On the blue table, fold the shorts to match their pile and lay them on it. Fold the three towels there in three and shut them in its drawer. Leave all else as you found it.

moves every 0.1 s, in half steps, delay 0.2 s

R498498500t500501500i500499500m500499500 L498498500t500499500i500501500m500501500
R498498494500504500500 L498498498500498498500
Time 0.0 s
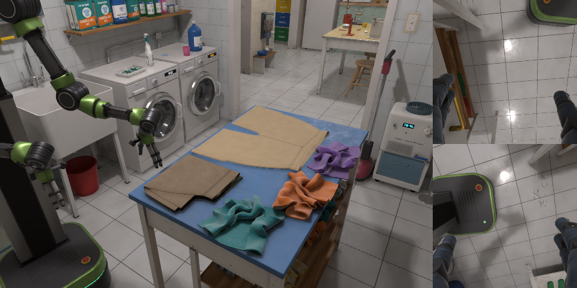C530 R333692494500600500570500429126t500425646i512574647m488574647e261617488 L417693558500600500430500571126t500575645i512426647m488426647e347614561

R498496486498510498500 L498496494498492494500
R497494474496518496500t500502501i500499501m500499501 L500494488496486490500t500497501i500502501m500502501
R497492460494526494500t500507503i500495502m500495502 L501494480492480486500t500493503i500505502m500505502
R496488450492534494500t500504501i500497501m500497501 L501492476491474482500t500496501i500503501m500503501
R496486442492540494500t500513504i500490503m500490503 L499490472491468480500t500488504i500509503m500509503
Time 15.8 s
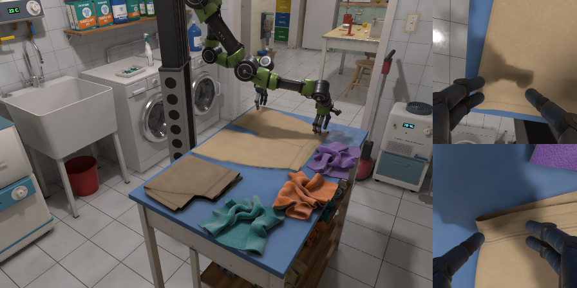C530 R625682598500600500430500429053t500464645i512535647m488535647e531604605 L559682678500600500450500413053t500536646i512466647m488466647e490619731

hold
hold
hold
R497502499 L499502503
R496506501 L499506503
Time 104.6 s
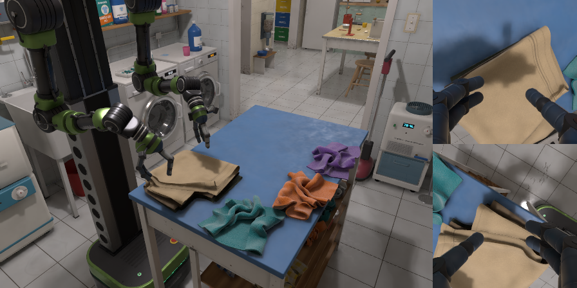C530 R447655473516598493401516499054t500463645i512535647m488535647e346617517 L484655528513598487537484408055t500536645i512465647m488464647e413617613

hold
hold
R511498495501496502500 L507500495501502502500
R530502484501490504500t500501500 L520500486504506502500t500499500i500501500
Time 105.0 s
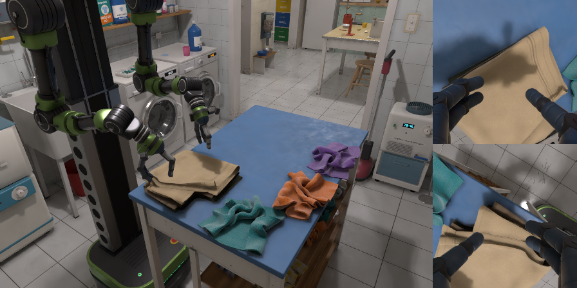C530 R447655473516598493401516499054t500463645i512535647m488535647e346617517 L485655527513598488537484408055t500536645i512465647m488464647e413617613

R554504470501484509500 L534502476506508505500m500501500
R570510461502478510500i500499500m500499500 L544504469509512506500
R583514455504474512500t500501500 L553506463511514509500m500502500
R589520453505470514500 L557508460511516509500m500501500
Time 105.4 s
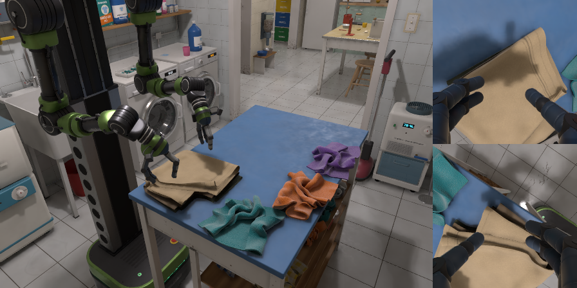C530 R454656469513599494401512492054t500464645i512535647m488535647e356619512 L489656524510599490533487407054t500536645i512465647m488464647e418619607

R591526452503468515500t500504499i500497499m500496499 L559508459512518511500t500496500i500503500m500503500
R589530453503468515500t500501500i500499500m500499500 L557508460511520509500t500498500i500502500m500502500
R586534455502468513500t500503500i500497500m500497500 L555508460510520508500t500496499i500504499m500503499
R582538457502470510500t500500501i500499500m500499500 L552508459507520507500t500499500i500501500m500501500
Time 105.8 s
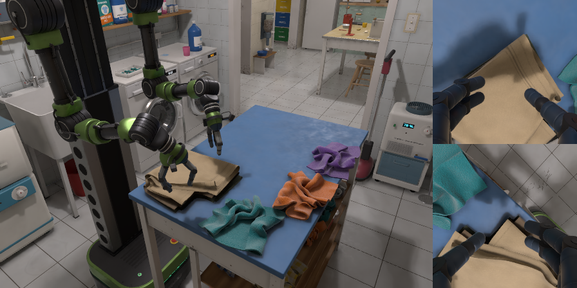C530 R467659462506600498403505477049t500466645i512533646m488533647e370619504 L498657518504600496526495404050t500534645i512466647m488466647e427620598

R577548461502472506500m500499500 L548510457505520504500t500501500
R574558463501474504500 L541512454502522503500t500501500
R565564467500478500500 L533514453501522502500
R554562472500480500500t500501500 L525512456500520500500
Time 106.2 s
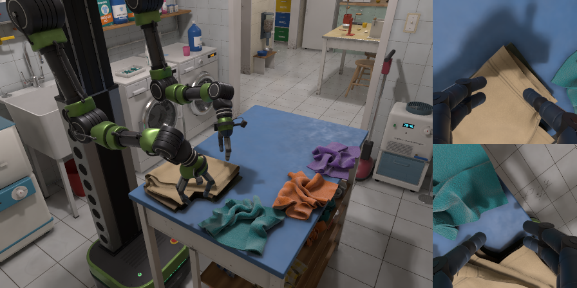C530 R481667455499600500408499461048t500466646i512532646m488532647e388616493 L506659511500600500515500401048t500533645i512468647m488468647e439618587

R541554479499484498500 L518510463499516498500
R529540485499488498500 L511508473499512498500
R516524491 L504504485
R506510498
